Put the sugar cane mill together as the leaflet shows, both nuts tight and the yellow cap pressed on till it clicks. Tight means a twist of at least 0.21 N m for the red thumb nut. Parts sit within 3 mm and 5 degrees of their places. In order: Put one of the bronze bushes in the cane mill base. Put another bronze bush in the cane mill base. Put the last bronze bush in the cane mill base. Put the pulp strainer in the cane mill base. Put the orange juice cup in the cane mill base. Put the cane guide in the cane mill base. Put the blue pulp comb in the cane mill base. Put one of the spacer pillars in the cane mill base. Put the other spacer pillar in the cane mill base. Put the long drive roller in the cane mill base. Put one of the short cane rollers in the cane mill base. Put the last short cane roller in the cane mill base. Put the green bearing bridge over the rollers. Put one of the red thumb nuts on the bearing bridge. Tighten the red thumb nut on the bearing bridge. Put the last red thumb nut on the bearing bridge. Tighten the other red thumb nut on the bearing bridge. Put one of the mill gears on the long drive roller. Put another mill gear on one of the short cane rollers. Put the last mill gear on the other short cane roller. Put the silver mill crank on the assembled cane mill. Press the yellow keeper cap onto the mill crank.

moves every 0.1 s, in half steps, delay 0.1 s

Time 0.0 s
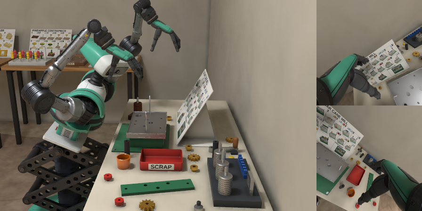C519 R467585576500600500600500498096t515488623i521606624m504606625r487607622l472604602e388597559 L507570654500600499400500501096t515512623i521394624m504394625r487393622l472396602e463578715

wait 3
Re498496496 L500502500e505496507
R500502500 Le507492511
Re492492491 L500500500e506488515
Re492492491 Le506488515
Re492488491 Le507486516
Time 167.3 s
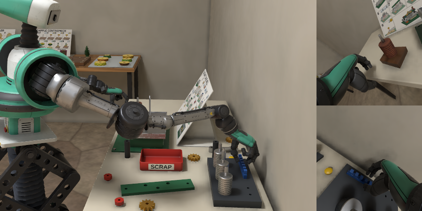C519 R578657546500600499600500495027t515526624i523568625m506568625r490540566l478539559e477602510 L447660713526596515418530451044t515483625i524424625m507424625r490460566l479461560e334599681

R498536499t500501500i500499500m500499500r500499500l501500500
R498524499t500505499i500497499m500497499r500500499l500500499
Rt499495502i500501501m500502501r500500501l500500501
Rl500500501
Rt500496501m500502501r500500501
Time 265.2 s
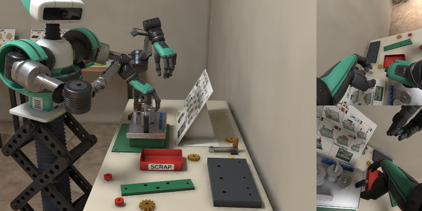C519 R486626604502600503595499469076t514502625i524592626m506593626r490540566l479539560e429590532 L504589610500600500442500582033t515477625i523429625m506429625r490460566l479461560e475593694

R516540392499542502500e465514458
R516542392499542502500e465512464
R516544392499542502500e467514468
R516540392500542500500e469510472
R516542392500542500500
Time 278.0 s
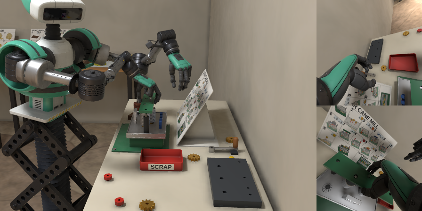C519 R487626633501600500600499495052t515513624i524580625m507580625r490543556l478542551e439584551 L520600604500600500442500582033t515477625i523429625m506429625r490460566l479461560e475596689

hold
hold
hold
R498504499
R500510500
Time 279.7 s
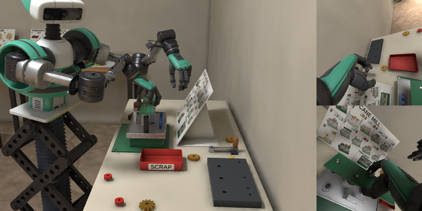C519 R487630633500600500600500495052t516513624i524580625m506580625r490543556l478542551e439586551 L520600604500600500442500582033t515477625i523429625m506429625r490460566l479461560e475596689

hold
hold
R500504500
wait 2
R498498499503500500500
R498490499506500499500
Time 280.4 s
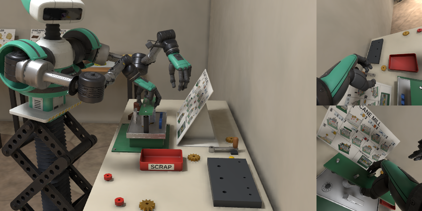C519 R487630633501600500600499495052t516513624i523580625m506580625r490543556l478542551e439586551 L520600604500600500442500582033t515477625i523429625m506429625r490460566l479461560e475596689

R500484497506500499500
R500480497506500499500
R498484499506500499500
hold
hold
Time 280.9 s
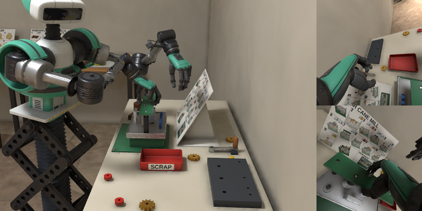C519 R487628633501600505600499495052t516513624i523580625m506580625r490543556l478542551e438587549 L520600604500600500442500582033t515477625i523429625m506429625r490460566l479461560e475596689

hold
hold
R499498502496500499500t501530494
R499500504493498499500
R499502504493498499500
hold
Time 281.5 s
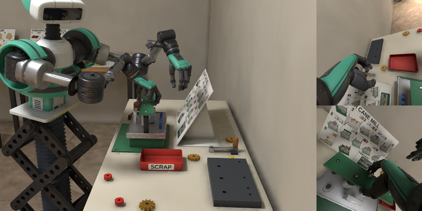C519 R487628633501600502600499496052t515513624i523580625m506580625r490543556l478542551e439586550 L520600604500600500442500582033t515477625i523429625m506429625r490460566l479461560e475596689

R500500500
hold
R497500500
hold
R498498499
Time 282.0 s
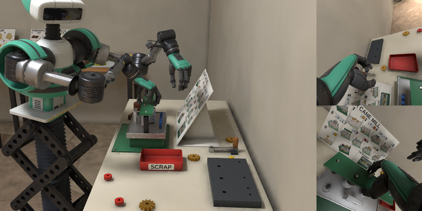C519 R487629633501600501600499496052t515513625i523580625m506580625r490543556l478542551e439586551 L520600604500600500442500582033t515477625i523429625m506429625r490460566l479461560e475596689

R500498497
R498504499
R499508502
hold
hold
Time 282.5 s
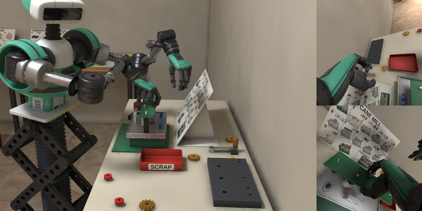C519 R487630633501600501600499496052t515513625i523580625m506580625r490543556l478542551e439587550 L520600604500600500442500582033t515477625i523429625m506429625r490460566l479461560e475596689

hold
R500504500
R500506500
hold
hold
R500506500
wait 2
R500508500t501516498i500493499m500493498
Rt499500500i500499500m500499500
Rt500499500i500501500m500501500
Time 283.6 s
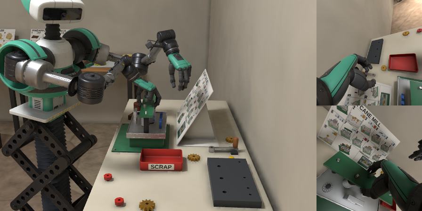C519 R487630633502600501600499496052t515512625i523580625m506580625r490543556l478542551e439587550 L520600604500600500442500582033t515477625i523429625m506429625r490460566l479461560e475596689

Rt500499500i500502500m500502500
Rt500499500i500502500m500502500
Rt500498500i500503500m500503500
Rt500493499i500507500m500506500r500498504l500499502
Rt500495500i500505500m500505500l500498505
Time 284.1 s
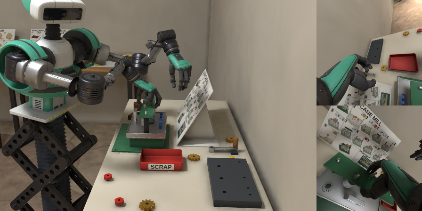C519 R487632633501600501600499496058t515509625i523583625m506583625r490543556l478542551e439588551 L520600604500600500442500582033t515477625i523429625m506429625r490460566l479461560e475596689

Rt500498500r500498507l500499504
hold
Rr500499504l500500502
Rr500500502
Rr500500502
